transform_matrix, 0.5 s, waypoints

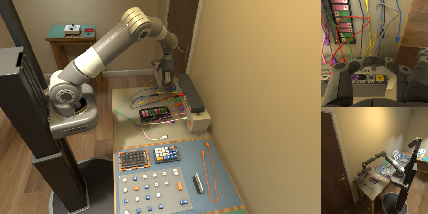R 641 240 970, 1 4 -100, 18 98 4, 0, tips 0 -13 158, 30 118 163, 0 9 161, -30 118 162. Base. Camera 150 -727 1716, 33 66 -68, 92 -39 7
matrix: -0.984 0.181 0.006 0.641 0.181 0.983 0.039 0.240 0.002 0.039 -0.999 0.970; gripper: 0.000; thumb: 0.000 -0.013 0.158; index: 0.030 0.118 0.163; middle: 0.000 0.009 0.161; ring: -0.030 0.118 0.162
base: 0.000 0.000 0.000

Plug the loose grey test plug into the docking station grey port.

matrix: -0.984 0.179 0.006 0.661 0.179 0.983 0.032 0.228 0.000 0.032 -0.999 0.950; thumb: 0.000 -0.010 0.156; index: 0.030 0.117 0.163; middle: 0.000 0.003 0.158; ring: -0.030 0.117 0.162
base: 0.000 0.000 -0.001
